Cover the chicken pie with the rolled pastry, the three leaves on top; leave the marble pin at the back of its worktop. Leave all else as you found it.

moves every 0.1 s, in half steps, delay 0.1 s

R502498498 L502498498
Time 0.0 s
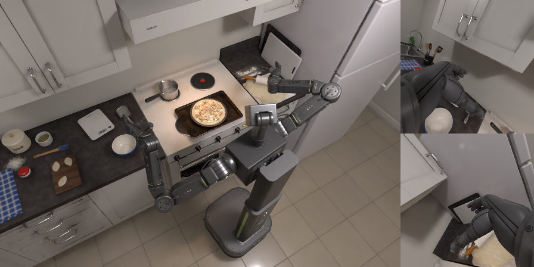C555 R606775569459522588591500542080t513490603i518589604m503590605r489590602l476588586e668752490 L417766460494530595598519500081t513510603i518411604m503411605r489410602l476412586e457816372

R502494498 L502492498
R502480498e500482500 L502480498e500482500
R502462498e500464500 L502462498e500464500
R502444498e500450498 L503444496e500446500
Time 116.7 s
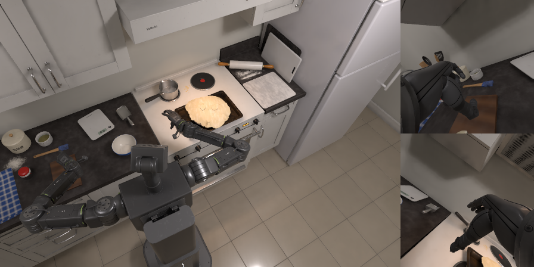C555 R452819497453578541454438564080t513489603i518589604m503589605r489590602l477587586e554806436 L314832442475584549576548457035t512494593i513428594m505464562r492466556l482467550e328785340

hold
hold
hold
B500499505
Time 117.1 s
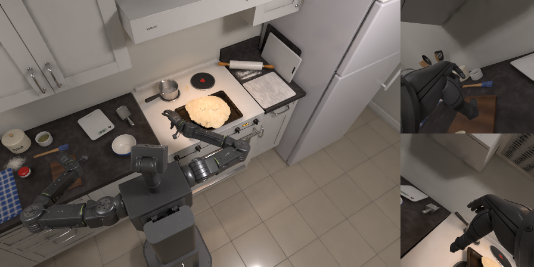C555 R452818496453578541454438564080t513489603i518589604m503589605r489590602l477587586e554806436 L314832443475583549577548457035t512494593i513428594m505464562r492466556l482467550e328785340

B499497520
L502498498 B498494537
B497492549
B497492550
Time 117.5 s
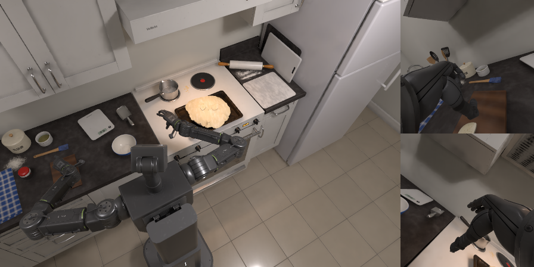C555 R440818496449578536448438559080t513489603i518589604m503589605r489590602l477587586e547806446 L308832428470584546580548465035t512494593i513428594m505464562r492466556l482467550e332785327

B498493542
B499496525
hold
hold
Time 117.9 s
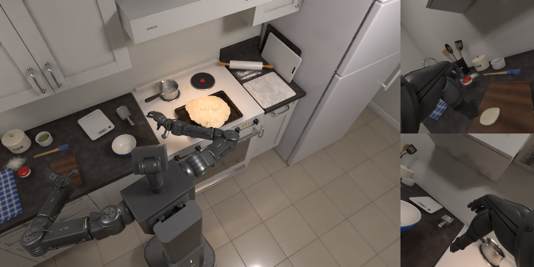C555 R430819494446578532443438554080t513489603i518589604m503589605r489590602l477587586e541806453 L304832415467583544583548472035t512494593i513428594m505464562r492466556l482467550e336785317

hold
hold
hold
L500508500497498495500
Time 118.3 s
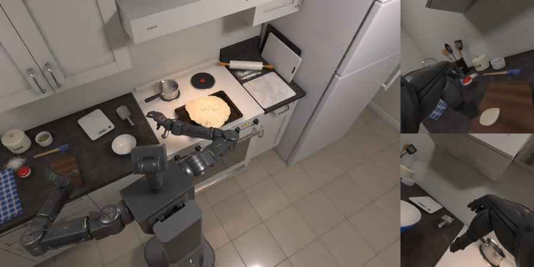C555 R430818494446578532443438555080t513489603i518589604m503589605r489590602l477587586e541806453 L304832416467583544583548472035t512494593i513428594m505464562r492466556l482467550e336785317

L495520503492496487500
L493534507487494478500
L488546511482492473500
L488554511478490469500
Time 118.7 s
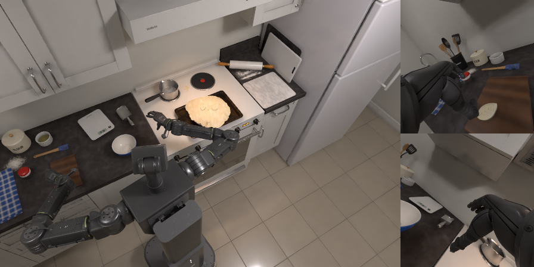C555 R430819494446578532443438555080t513489603i518589604m503589605r489590602l477587586e541806453 L303838417475589537588537471035t512494593i513428594m505464562r492466556l482467550e335785321

L488558512477490464500
L486560512477490464500
L488560512477490464500
L488564511480490469500e498510558
